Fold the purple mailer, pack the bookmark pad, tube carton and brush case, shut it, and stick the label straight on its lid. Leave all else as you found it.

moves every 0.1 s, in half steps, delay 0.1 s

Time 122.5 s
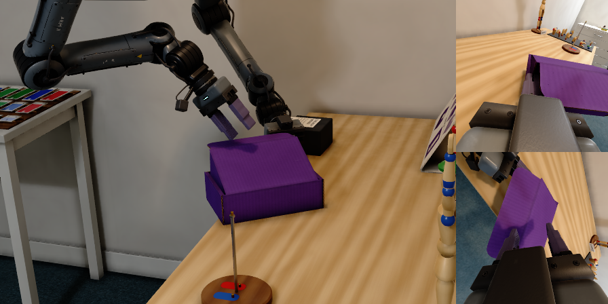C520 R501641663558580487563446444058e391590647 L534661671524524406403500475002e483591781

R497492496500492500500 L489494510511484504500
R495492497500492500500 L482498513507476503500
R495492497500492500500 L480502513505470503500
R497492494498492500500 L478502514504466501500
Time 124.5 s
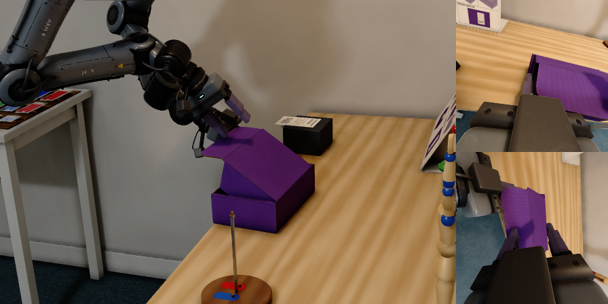C520 R497636657562578508577443471058e384591621 L513657676585539465462500407002e426587757

hold
R498502502
hold
hold
hold
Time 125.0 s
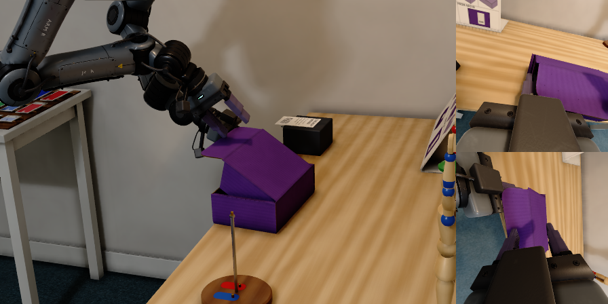C520 R497636657562578508577443471058e383591621 L513657676585539465463500407002e426587756

R498504502500506500500 L500502502500500502513
R495508505500512500500
R491508507498514500500
R491508506498512500500
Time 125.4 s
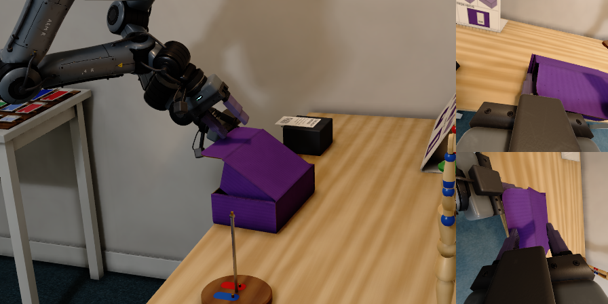C520 R496637658562578505575443467058e383590624 L513657676585539465462500407002e426587757

R495506505500508500500
hold
hold
hold
hold
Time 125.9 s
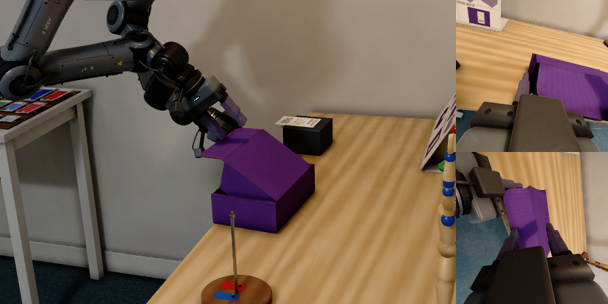C520 R496638658562578501573443463058e383590628 L513657677585540466463500407015e426587757

hold
L481502509
L469502523500502500485
L491502544498516498500
L525498553495534493500e567492613
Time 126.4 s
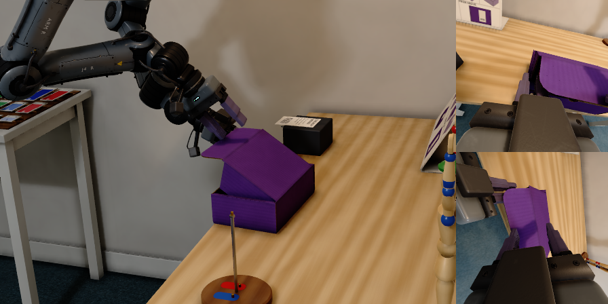C520 R495638658562578502573443463058e383590628 L508657680584540464461499408015e425585759

L548498525492552489500e605504615
L554500483490562489500e628512589
L555502461490566489500
L550504460492562489500
